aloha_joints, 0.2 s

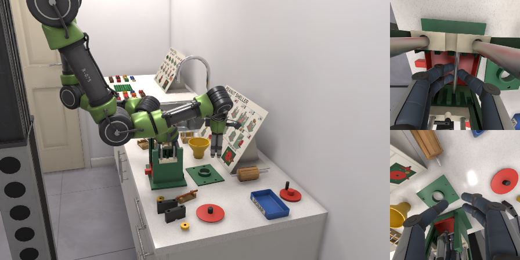R joints 2 14 92 36 -89 117, 578 -170 151, 0 0 -100, -41 -91 0, 24, tips 0 -21 145, 12 20 147, -12 20 147. L joints -44 -1 98 -26 -65 -138, 420 -49 74, 0 0 -100, 99 -11 0, 5, tips 0 13 146, 12 -10 146, -12 -9 146. Torso joints 839. Base. Camera 124 -1182 709, 31 86 -39, 94 -33 3
[-0.772, -0.023, 1.710, -0.447, -1.139, -2.405, 0.04, 0.000, 0.013, 0.146, 0.012, -0.010, 0.146, -0.012, -0.009, 0.146, 0.028, 0.246, 1.604, 0.636, -1.548, 2.048, 0.19, 0.000, -0.021, 0.145, 0.012, 0.020, 0.147, -0.012, 0.020, 0.147, 0.839, 0.000, 0.000, 0.000]

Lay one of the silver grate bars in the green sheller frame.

[-0.772, -0.023, 1.708, -0.447, -1.139, -2.404, 0.06, 0.000, 0.015, 0.146, 0.012, -0.012, 0.146, -0.012, -0.011, 0.146, 0.028, 0.246, 1.604, 0.636, -1.548, 2.048, 0.19, 0.000, -0.020, 0.145, 0.012, 0.020, 0.147, -0.012, 0.020, 0.147, 0.839, 0.000, 0.000, 0.000]
